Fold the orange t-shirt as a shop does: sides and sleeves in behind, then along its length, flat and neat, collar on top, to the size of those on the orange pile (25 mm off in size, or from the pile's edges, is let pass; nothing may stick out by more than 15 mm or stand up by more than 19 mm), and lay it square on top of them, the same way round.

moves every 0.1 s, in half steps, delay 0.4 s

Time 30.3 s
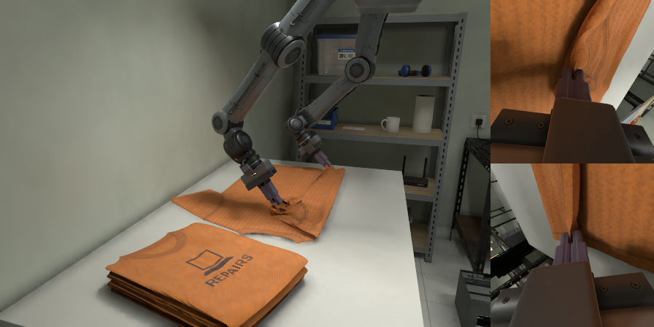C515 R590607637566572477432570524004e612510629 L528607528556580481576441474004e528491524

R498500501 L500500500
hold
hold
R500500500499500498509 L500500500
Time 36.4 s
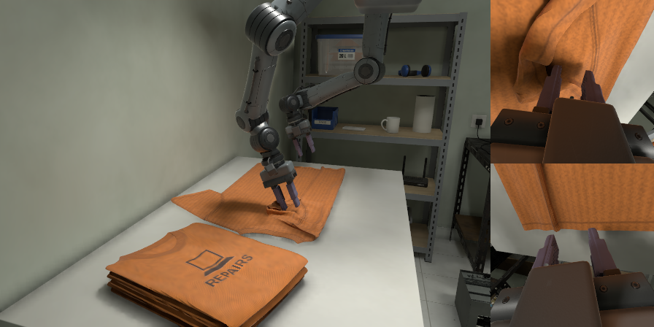C515 R569596644536592487413538530045e619510623 L538608523538591486586460470031e518483491

L481500507
L480500506
L481500507
L483500507
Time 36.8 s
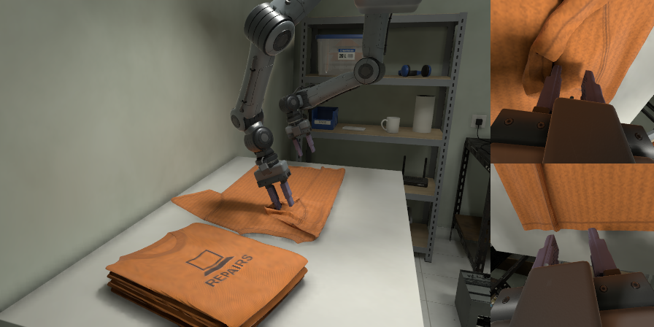C515 R569596644536592487413538530045e619510623 L534608525538591487586460470031e517483493

L488500504
hold
hold
hold
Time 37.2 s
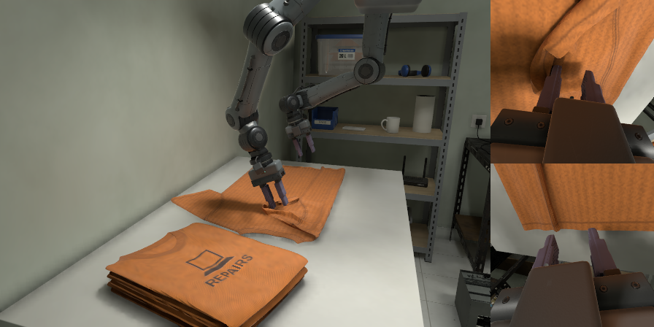C515 R569596644536592487413538530045e619510623 L530608526538591486586460470031e516483496

L494500505
L487502509
L483500511
L482500509
L481500507
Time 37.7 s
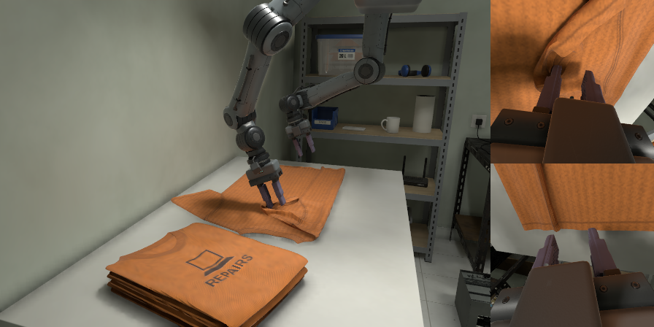C515 R569596644536592487413538530045e619510623 L528608527538591486586460470031e516483497

L483500511499498498500
L482500509
L480500510500500500500
L482500509
